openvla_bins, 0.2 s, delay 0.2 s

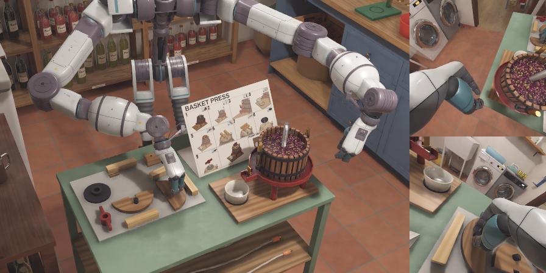R -113 197 2004, -3 78 62, 41 58 -71, 8, tips 20 39 153, 30 68 155, 6 66 153. L 490 51 1895, -18 35 92, 30 -87 39, 3, tips 21 -41 153, 24 -76 155, 9 -54 93. Base. Camera 1449, 3 -78 -62

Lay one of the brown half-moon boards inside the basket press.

131 110 113 128 127 127 0 128 128 128 128 128 128 128 128 128 128 128 128 128 128 128 8 128 128 128 128 128 128 128 128 128 128 128 128
